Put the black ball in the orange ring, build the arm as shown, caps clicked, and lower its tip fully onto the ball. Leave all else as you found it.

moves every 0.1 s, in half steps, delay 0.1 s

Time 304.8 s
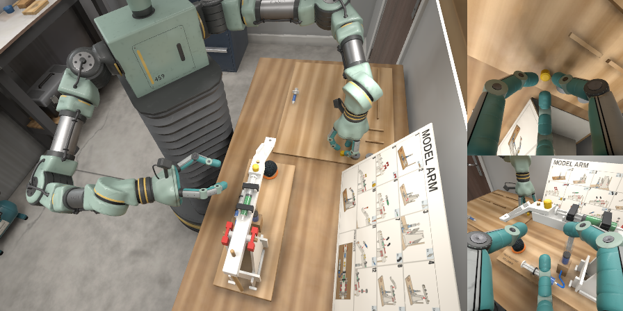C554 R476643336594522525512549414053t500465647i530518647m470517646e357653343 L568691386500600500571500570021t500519647i516491647m484490646e559611454

L499524502
L499516502
L499508502
L499502502
hold
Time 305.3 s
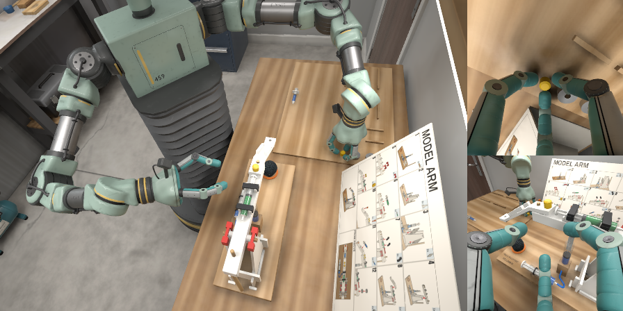C554 R476643336594522525512549414053t500465647i530518647m470517646e357653343 L568696386500600500571500570021t500519647i516491647m484490646e559614453

Lt500495500i496502500m503502500
Lt500494500i496503500m504503500
Lt500494500i495503500
Lt500494500i495503500m504503500
Lt500498499i498501499m502501499
Lt500495497i494504496m506503497
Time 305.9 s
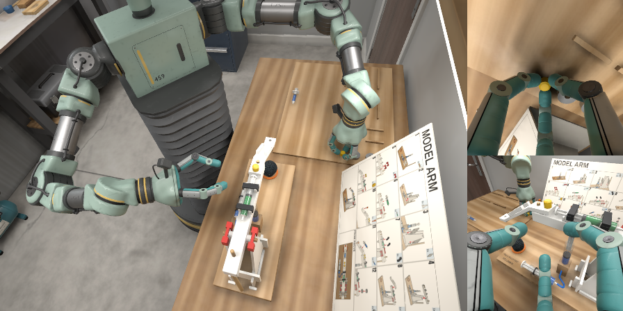C554 R476643336594522525512549414053t500465647i530518647m470517646e357653343 L568696386500600500571500570013t500513648i512493648m487492647e559615453

Lt500492495i490506493m510506494
Lt500491495i489507493m511506493
hold
Li490506495m511506494
hold
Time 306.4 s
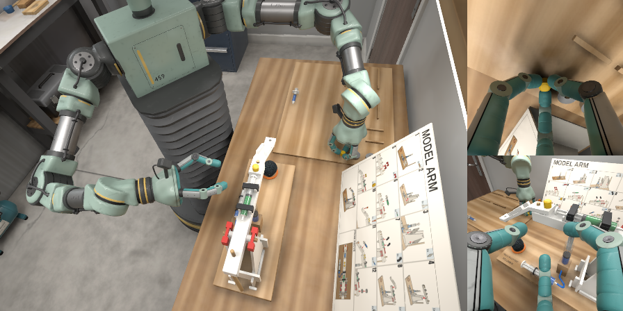C554 R476643336594522525512549414053t500465647i530518647m470517646e357653343 L568696386500600500571500570010t500512646i511493646m488493646e559615453

hold
L497494501
L497488501
L497476501
L496462502
